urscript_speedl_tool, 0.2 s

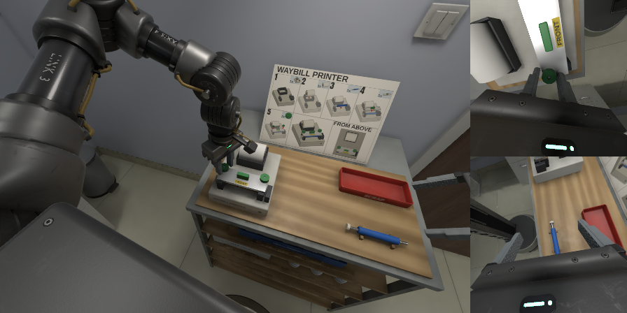R 413 403 210, -67 71 23, 33 0 94, 110. L -32 485 388, 0 100 0, -72 0 -70, 34. Base. Camera 606, 0 75 66, 100 0 0

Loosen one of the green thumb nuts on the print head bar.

speedl(in_tool([0.000, 0.000, 0.000, 0.00, 0.00, 0.00]), a=5) # right
rq_move(0) # right
speedl(in_tool([0.000, -0.001, 0.002, 0.01, 0.01, 1.07]), a=5) # left
rq_move(176) # left
set_base([0.000, 0.000, 0.00])
